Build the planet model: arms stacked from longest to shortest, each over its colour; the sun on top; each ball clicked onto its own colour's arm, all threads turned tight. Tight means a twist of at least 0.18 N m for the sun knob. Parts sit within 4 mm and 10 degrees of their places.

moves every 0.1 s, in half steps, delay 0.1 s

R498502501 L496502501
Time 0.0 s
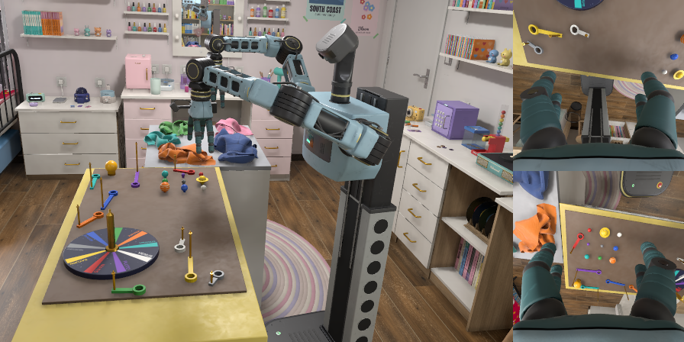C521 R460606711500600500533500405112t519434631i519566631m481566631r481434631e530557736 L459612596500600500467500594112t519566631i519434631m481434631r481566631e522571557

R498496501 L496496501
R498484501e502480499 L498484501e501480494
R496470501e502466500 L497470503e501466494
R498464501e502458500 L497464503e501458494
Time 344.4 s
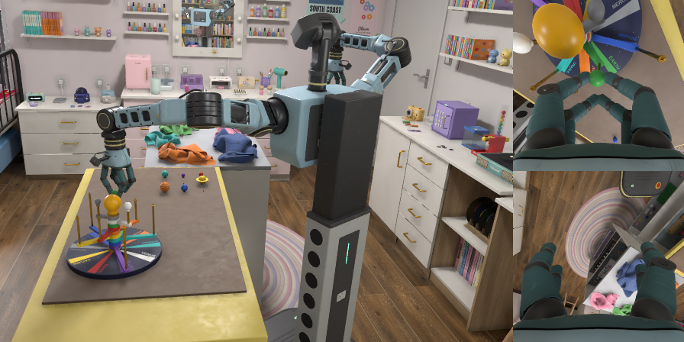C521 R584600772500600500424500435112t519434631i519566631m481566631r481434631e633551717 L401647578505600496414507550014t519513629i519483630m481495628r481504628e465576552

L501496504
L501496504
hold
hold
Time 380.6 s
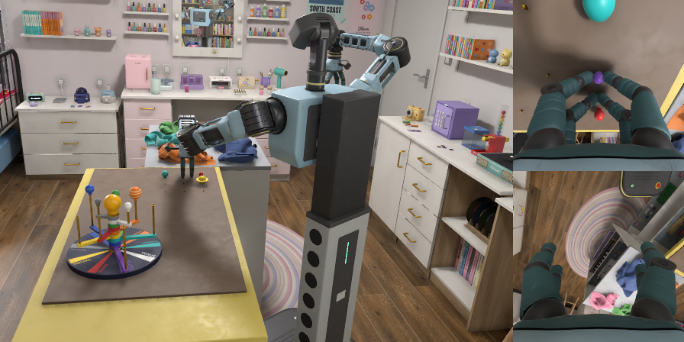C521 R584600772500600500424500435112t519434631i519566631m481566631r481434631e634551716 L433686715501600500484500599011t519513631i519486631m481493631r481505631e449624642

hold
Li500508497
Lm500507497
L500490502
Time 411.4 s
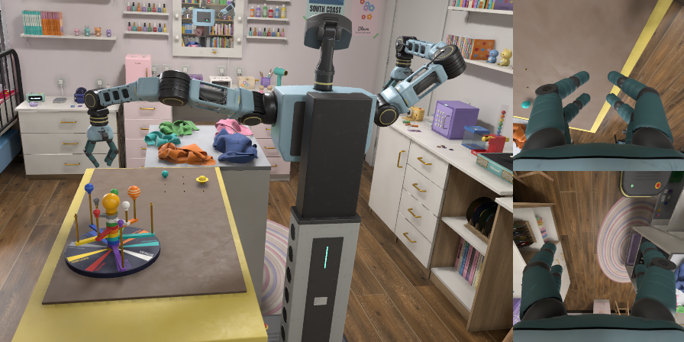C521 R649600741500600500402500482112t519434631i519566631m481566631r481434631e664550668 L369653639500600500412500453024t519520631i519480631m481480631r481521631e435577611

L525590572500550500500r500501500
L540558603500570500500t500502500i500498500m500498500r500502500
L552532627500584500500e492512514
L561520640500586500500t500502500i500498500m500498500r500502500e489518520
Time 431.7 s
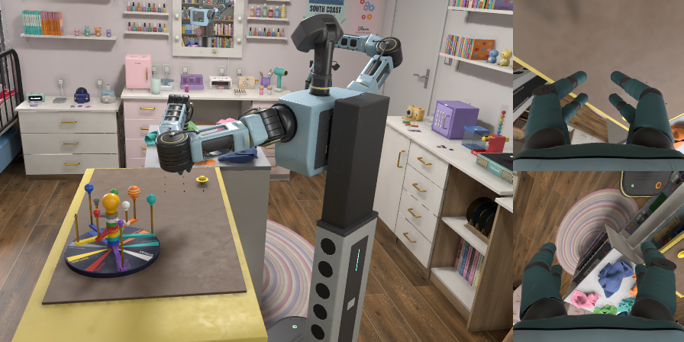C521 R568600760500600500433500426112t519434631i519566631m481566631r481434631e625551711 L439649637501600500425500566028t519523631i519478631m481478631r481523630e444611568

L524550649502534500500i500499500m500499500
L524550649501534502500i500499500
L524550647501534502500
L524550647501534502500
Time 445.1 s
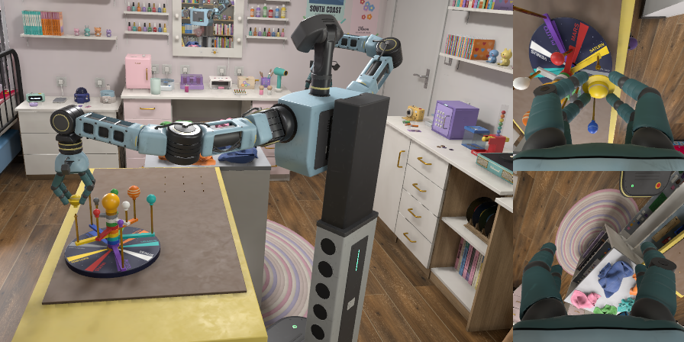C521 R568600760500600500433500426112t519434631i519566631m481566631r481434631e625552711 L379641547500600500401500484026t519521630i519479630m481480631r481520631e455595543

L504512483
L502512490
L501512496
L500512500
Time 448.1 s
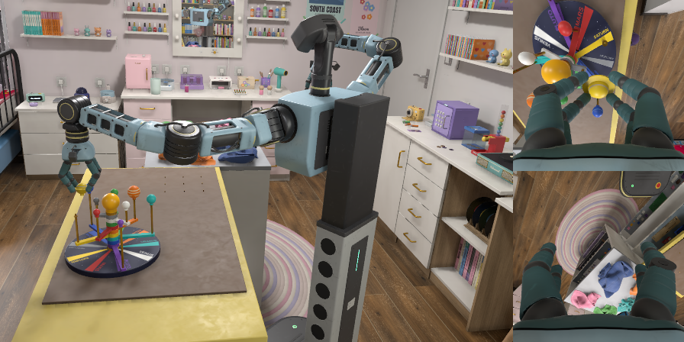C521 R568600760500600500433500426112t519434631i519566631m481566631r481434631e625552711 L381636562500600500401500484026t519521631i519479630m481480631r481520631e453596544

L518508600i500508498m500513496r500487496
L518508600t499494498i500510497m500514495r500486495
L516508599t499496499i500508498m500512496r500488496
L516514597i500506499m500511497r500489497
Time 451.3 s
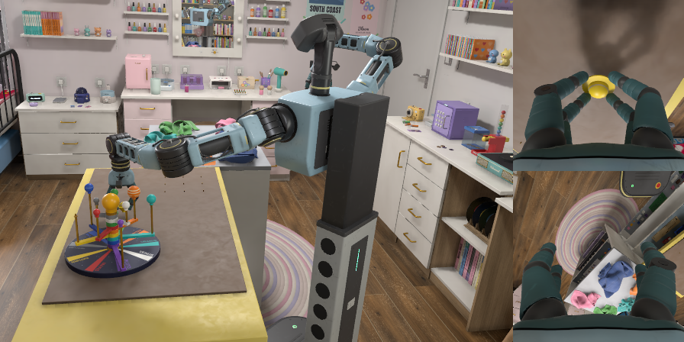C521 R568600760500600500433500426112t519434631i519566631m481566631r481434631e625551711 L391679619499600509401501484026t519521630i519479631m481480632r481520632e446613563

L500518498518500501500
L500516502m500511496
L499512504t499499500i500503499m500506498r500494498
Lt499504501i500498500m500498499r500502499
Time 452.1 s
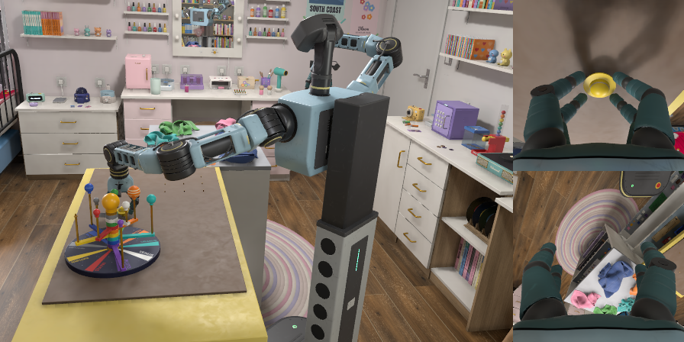C521 R568600760500600500433500426112t519434631i519566631m481566631r481434631e625551711 L391682619499598518401502484039t519528631i519473631m481473631r481527631e447614560

hold
L500500502
L500492500
L500482500
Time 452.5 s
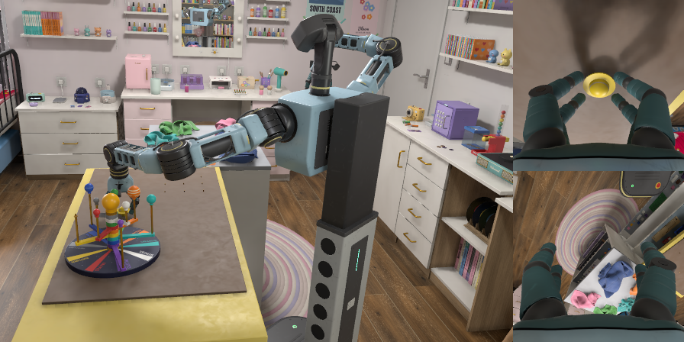C521 R568600760500600500433500426112t519434631i519566631m481566631r481434631e625551711 L391682619499598518401502484040t518528631i519472631m481472631r481528631e447614560

L500472498
L500466498
L501464496
L501464496
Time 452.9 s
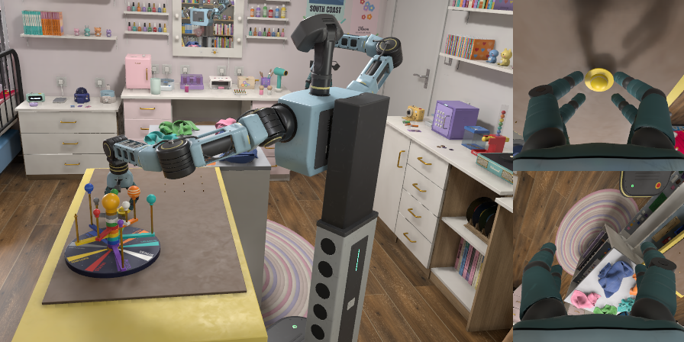C521 R568600760500600500433500426112t519434631i519566631m481566631r481434631e625551711 L391676618499598518401502484040t518528631i519472631m481472631r481528631e447611558

L501470496
L500476498
L500486500
hold
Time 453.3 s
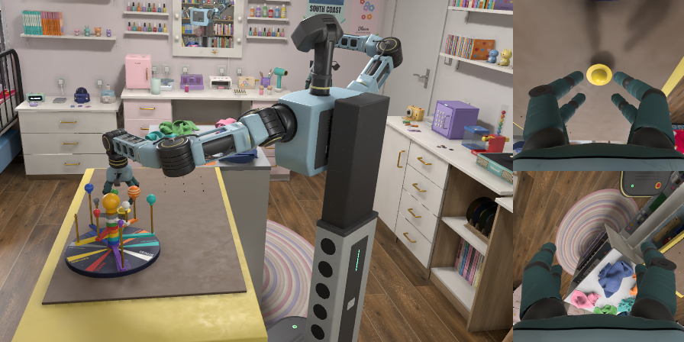C521 R568600760500600500433500426112t519434631i519566631m481566631r481434631e625551711 L391671617499598518401502484040t518528631i519472631m481472631r481528631e448610557

hold
hold
L499492510494500500500t500501500i500499500m500499500r500501500
L497482520490500499500t500503500i500497500m500497500r500503500
L496468530482500499500
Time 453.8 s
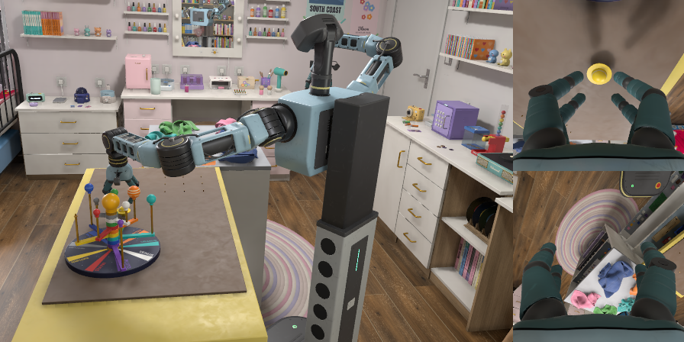C521 R568600760500600500433500426112t519434631i519566631m481566631r481434631e625551711 L391670617499599516401502484041t518528631i519472631m481472631r481528631e447610559

L495462536478500498500t500503500i500497500m500497500r500503500
L495464534478500498500
L497472526482500499500
L500484516m500499500
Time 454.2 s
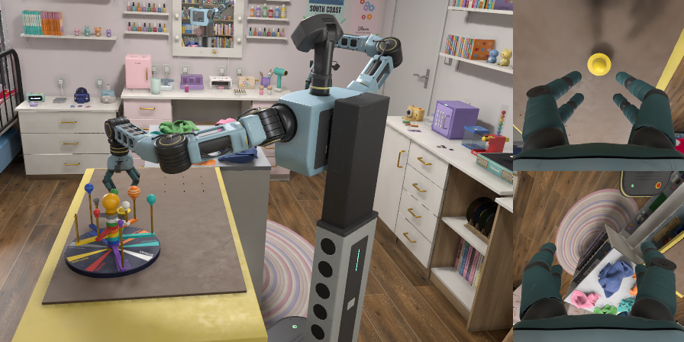C521 R568600760500600500433500426112t519434631i519566631m481566631r481434631e625551711 L391664622500600504401501484046t518532631i519469631m481469631r481531631e444610568

L499492510
hold
L499500504
hold
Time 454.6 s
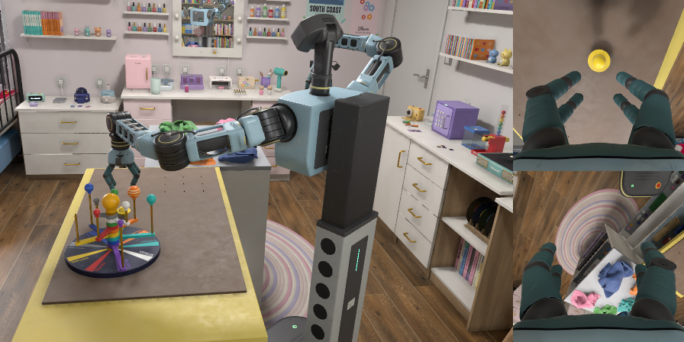C521 R568600760500600500433500426112t519434631i519566631m481566631r481434631e625551711 L390662623500600501401500484047t518532631i519469631m481469631r481531631e443610569

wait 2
L500504502t500499500i500501500m500501500r500499500
L500508500t500500501i500500501r500500501
L501514496498500500500t500497500i500505500m500506500r500495500
L501518494t500496500m500505500
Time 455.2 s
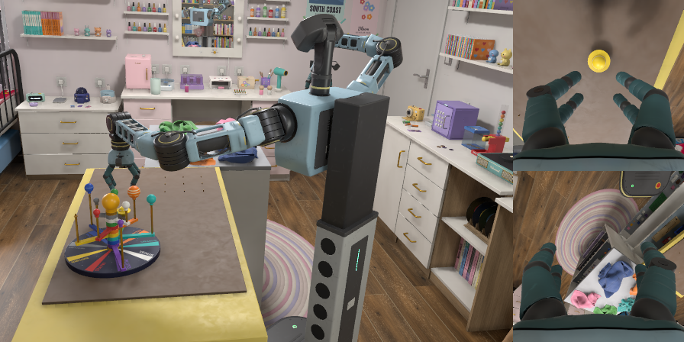C521 R568600760500600500433500426112t519434631i519566631m481566631r481434631e625551711 L391663623500600501401500484045t518531631i519469631m481470631r481531631e443610569

L500520494t500498500i500501500m500501500r500499500
L500522494t500496499i500506499m500505499r500494499
L500526492t500496500i500504500m500504500r500496500
L502530490t500498499i500504499m500504499r500496499
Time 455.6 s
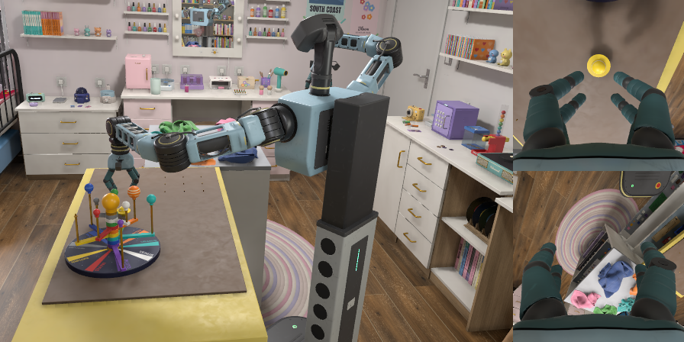C521 R568600760500600500433500426112t519434631i519566631m481566631r481434631e625551711 L391667621500600500401500484035t518526631i519475631m481475631r481525631e444611568

L500532492t500495499i500508498m500509498r500492498
L501530494t500499500i500501500m500501500r500499500
L500524498t500497500i500505499m500505499r500495499
Lt500501501i500500501m500499501r500500501
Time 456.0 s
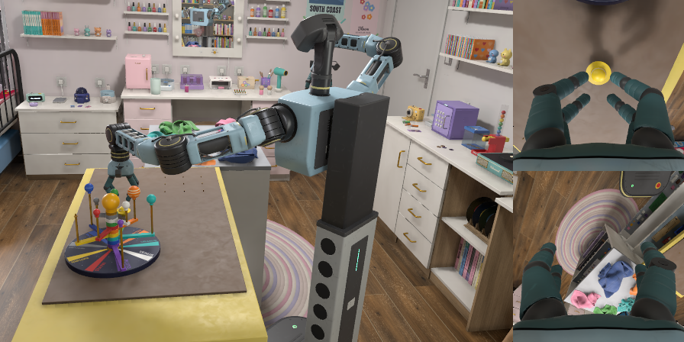C521 R568600760500600500433500426112t519434631i519566631m481566631r481434631e625551711 L391672620500600500401500484028t518523630i519479630m481479630r481521630e444612567

L500506502t500497499i500505499m500505499r500495499
Lt500500501i500500501m500500501r500500501
Li500497501m500497501r500503501
hold
hold
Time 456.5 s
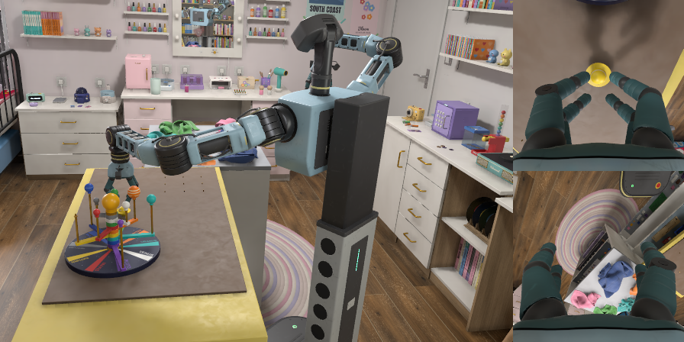C521 R568600760500600500433500426112t519434631i519566631m481566631r481434631e625551711 L391673619500600500401500484027t518523631i519479631m481480631r481521631e444612567

L501514502
L501528502
L501542502
L500546502
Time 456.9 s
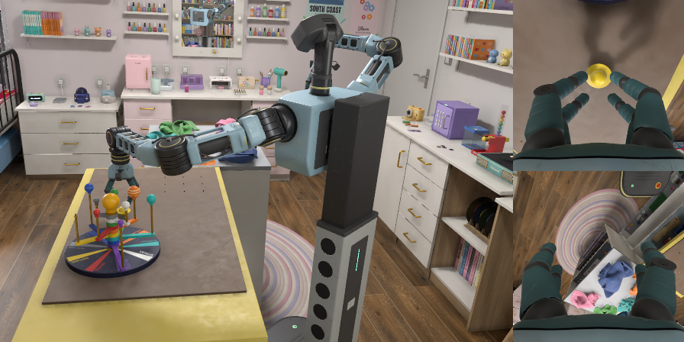C521 R568600760500600500433500426112t519434631i519566631m481566631r481434631e625551711 L391675619500600500401500484029t518523631i519478631m481478631r481522631e445614567

L500540502
L500530502
L499518504
L499510504
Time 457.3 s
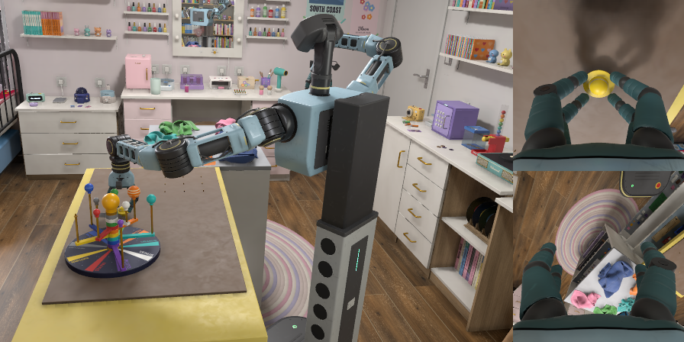C521 R568600760500600500433500426112t519434631i519566631m481566631r481434631e625551711 L391682619500600500401500484029t518523631i519478631m481478631r481522631e445615568

hold
hold
hold
hold
hold
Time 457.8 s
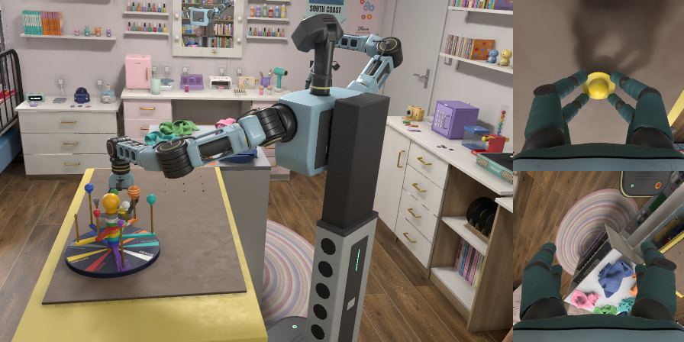C521 R568600760500600500433500426112t519434631i519566631m481566631r481434631e625551711 L391682619500600500401500484029t518523631i519477631m481478631r481522631e445616568

Lm500505500r500496500
hold
Lr500495500
Lm500505500r500495500
Lm500506500r500495500
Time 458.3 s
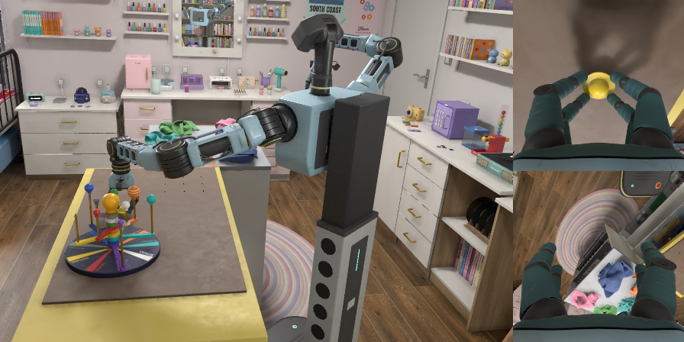C521 R568600760500600500433500426112t519434631i519566631m481566631r481434631e625551711 L391682620500600500401500484029t518523631i519477631m481480631r481520631e445616568

Lm500506500r500499500
Lt500497499i500504499m500505498r500495498
Lt500493498i500509497m500510496r500490496
Lt500492498i500512497m500513495r500487496
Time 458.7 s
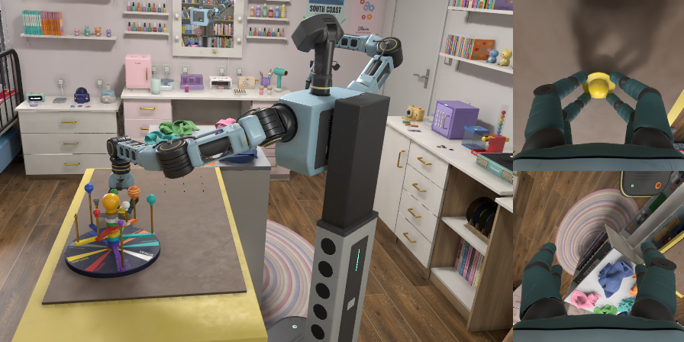C521 R568600760500600500433500426112t519434631i519566631m481566631r481434631e625551711 L391682620500600501401500484026t518521631i519479630m481481632r481520631e445616568

Lt500493498r500487496
hold
hold
Li500506498
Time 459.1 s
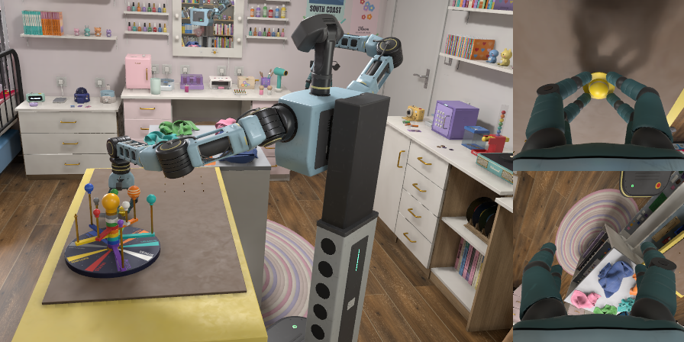C521 R568600760500600500433500426112t519434631i519566631m481566631r481434631e625551711 L391682619500600500401500484018t519518630i519484630m481481631r481520632e445616568

hold
hold
hold
L500496500
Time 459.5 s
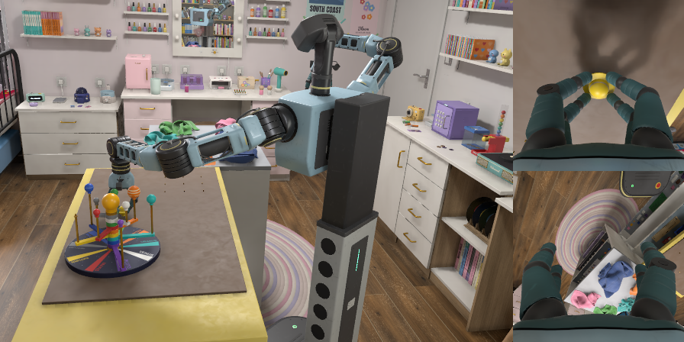C521 R568600760500600500433500426112t519434631i519566631m481566631r481434631e625551711 L391682620500600500401500484017t519517629i519484629m481481631r481521632e445616568

L500476500
L498444493
L496410483500498500500
L493390461
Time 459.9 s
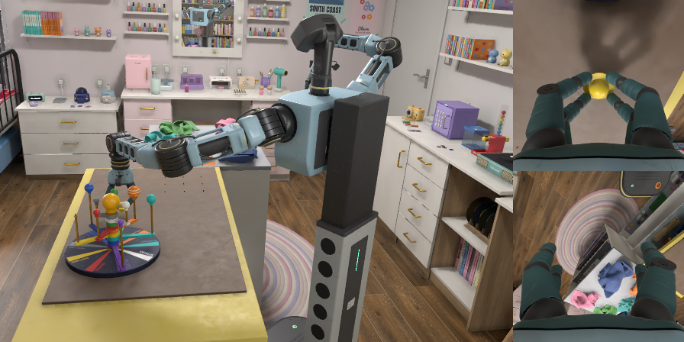C521 R568600760500600500433500426112t519434631i519566631m481566631r481434631e625551711 L390674618500600500401500484017t519517629i519484629m481481631r481521632e445613566

L489384439498496500500
L486384420498494500500
L482388409499492498500
L481390404500492498500
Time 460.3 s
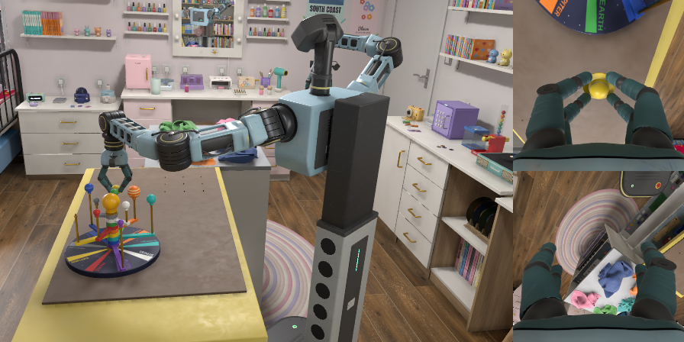C521 R568600760500600500433500426112t519434631i519566631m481566631r481434631e625551711 L388653605499600500402499481017t519517629i519484629m481481631r481521632e446605557

L483396398500492498500
L481410390500492500500
L478434379498492500500
L476466368498490500500
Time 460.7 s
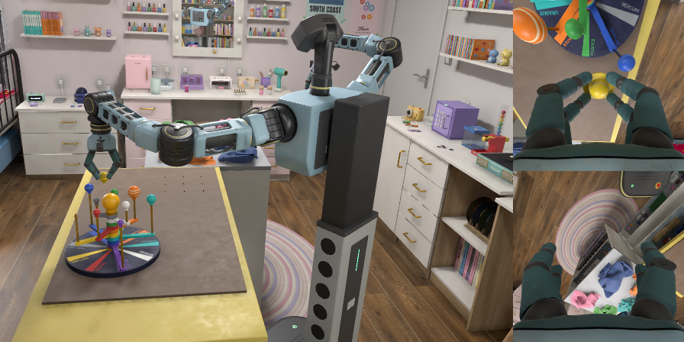C521 R568600760500600500433500426112t519434631i519566631m481566631r481434631e625551711 L385637586500600501403500476017t519517629i519484629m481481631r481521632e450598550

L476494362498490500500
L475514364498490500500
L476524370498490501500
L480526392498492501500
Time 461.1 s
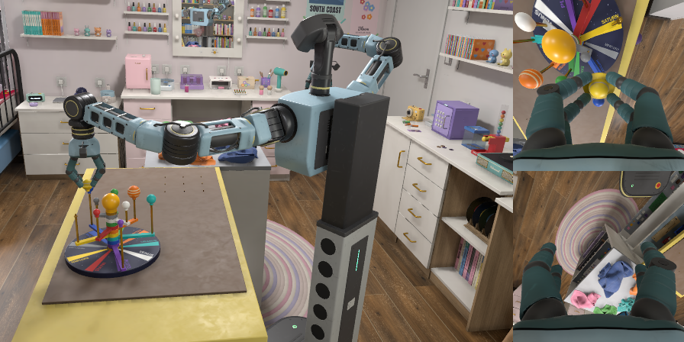C521 R568600760500600500433500426112t519434631i519566631m481566631r481434631e625551711 L380637561500600501405501470017t519517629i519484629m481481631r481521632e453596545

L486522420498494501500
L492516452
L496510476
hold
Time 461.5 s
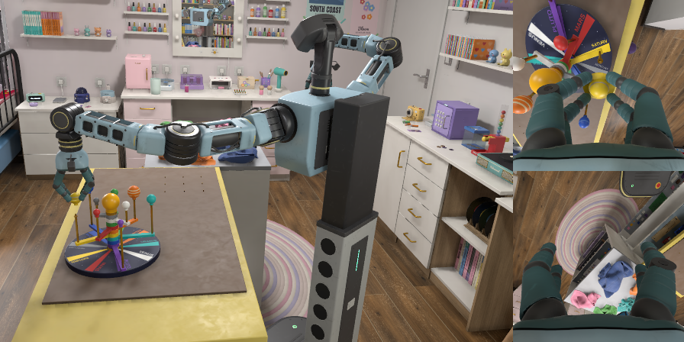C521 R568600760500600500433500426112t519434631i519566631m481566631r481434631e625551711 L378640550500600501405500468017t519517629i519484629m481481631r481521632e453596544

hold
hold
hold
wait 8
L503504495
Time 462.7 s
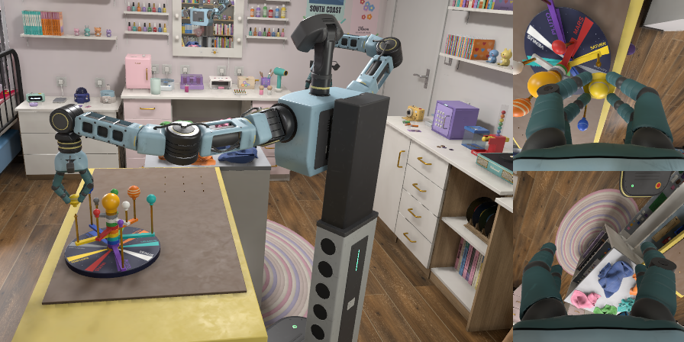C521 R568600760500600500433500426112t519434631i519566631m481566631r481434631e625551711 L378641549500600500405500468017t519517629i519484629m481481631r481521632e454596544

L507506487
L509508480
L510508478
L509510482
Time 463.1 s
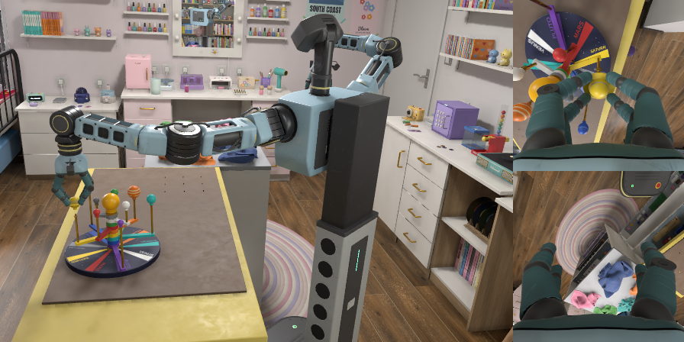C521 R568600760500600500433500426112t519434631i519566631m481566631r481434631e625551711 L379642546500600500405500468017t519517629i519484629m481481631r481521632e455595542

L507512487
L503512495
L502512500500500498500
L501510504
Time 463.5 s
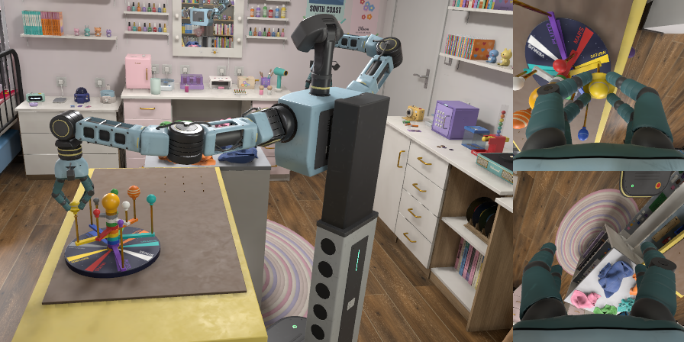C521 R568600760500600500433500426112t519434631i519566631m481566631r481434631e625551711 L380644544500600500405500468017t519517629i519484629m481481631r481521632e456594541

L501506504
hold
hold
L503504503494500515500t500494498i500511496m500518493r500481493
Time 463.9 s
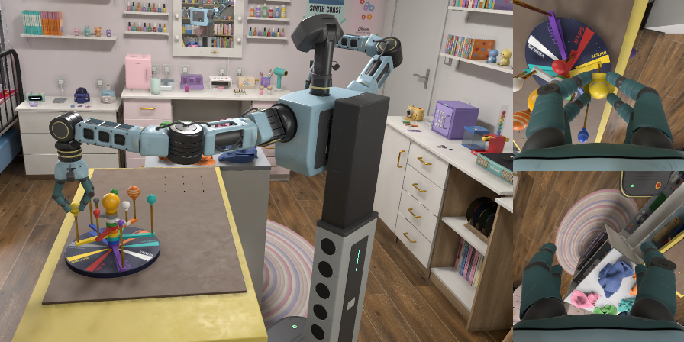C521 R568600760500600500433500426112t519434631i519566631m481566631r481434631e625551711 L380644544500600500405501468017t519517629i519484629m481481631r481521632e456595542

L507508504493500527500t500492497i500513495m500521491r500478491
L511514505494500523500
L508520502
L501526502500500502500i500513495
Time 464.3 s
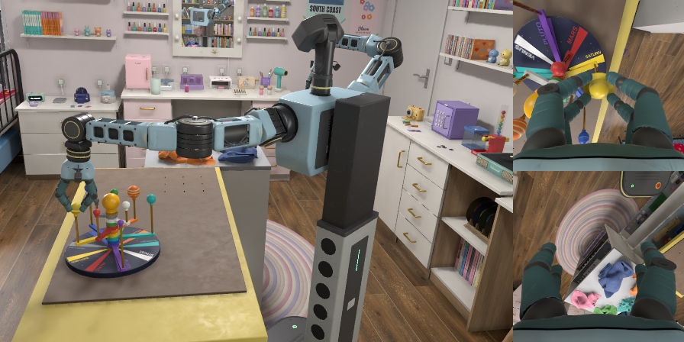C521 R569600760500600500433500426112t519434631i519566631m481566631r481434631e625551711 L381645544488599497406487468017t519518629i519485629m481482631r481522632e463589535

L497530503
L497530503
L497532503
hold
